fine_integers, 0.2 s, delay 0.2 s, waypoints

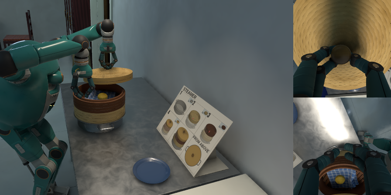R 403 -281 295, 0 0 -100, -100 1 0, 9, tips 0 -14 145, 12 12 146, -12 13 147. L 440 82 318, 0 1 -100, 97 26 0, 5, tips 0 14 144, 12 -16 147, -12 1 144. Base. Camera 730 -1276 764, -3 91 -42, 100 6 6
40304,-28115,29545,-22066,22311,-16,915,0,-1376,14541,1152,1240,14650,-1152,1258,14670,44048,8204,31830,-19121,-24851,-86,458,0,1383,14353,1151,-1631,14673,-1152,61,14404,0,0,0

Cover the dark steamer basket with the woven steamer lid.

40339,-28082,29496,-22127,22253,-39,906,0,-1403,14552,1152,1296,14641,-1152,1234,14608,41553,32,31830,-19074,-24807,-42,0,0,-705,13334,1151,1365,13075,-1151,379,14284,9,-15,1
